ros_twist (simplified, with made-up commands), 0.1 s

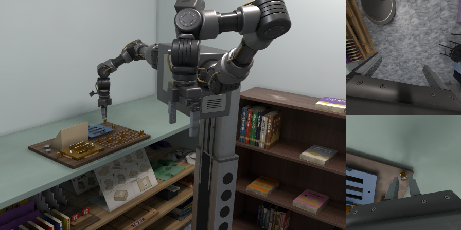R 214 -728 63, 0 0 -100, -57 -82 0, 25. L 382 504 420, 0 0 -100, 0 100 0, 110. Base. Camera 888 1362 762, -46 -84 -30, -88 47 4

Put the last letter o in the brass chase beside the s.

right_twist: {linear: {x: 0.006, y: 0.005, z: -0.042}, angular: {x: 0.00, y: 0.00, z: 0.00}}
right_gripper: {position: 0.025}
left_twist: {linear: {x: 0.000, y: 0.000, z: 0.000}, angular: {x: 0.00, y: 0.00, z: 0.00}}
left_gripper: {position: 0.110}
cmd_vel: {linear: {x: 0.000, y: 0.000}, angular: {z: 0.00}}
